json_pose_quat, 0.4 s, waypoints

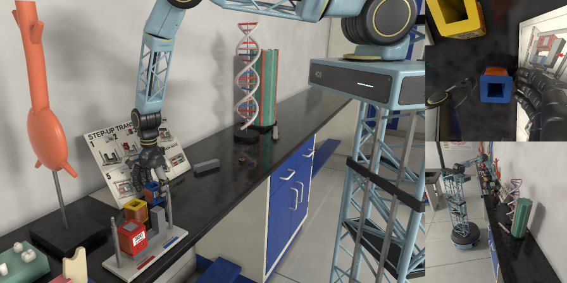R 683 -281 52, 0 0 -100, 61 -80 0, 82, tips 0 -54 176, 30 51 178, 0 52 178, -30 51 177. Base. Camera 631 738 594, -17 -93 -34, -98 18 -2
{"arm": {"position": [0.683, -0.281, 0.052], "rotation": [0.000, 0.947, 0.320, 0.001], "gripper": 0.082, "thumb": [0.000, -0.054, 0.176], "index": [0.030, 0.051, 0.178], "middle": [0.000, 0.052, 0.178], "ring": [-0.030, 0.051, 0.177]}, "base": [0.000, 0.000, 0.000]}

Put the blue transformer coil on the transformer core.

{"arm": {"position": [0.683, -0.280, 0.052], "gripper": 0.050, "thumb": [0.000, -0.036, 0.176], "index": [0.030, 0.034, 0.178], "middle": [0.000, 0.034, 0.178], "ring": [-0.030, 0.034, 0.177]}}
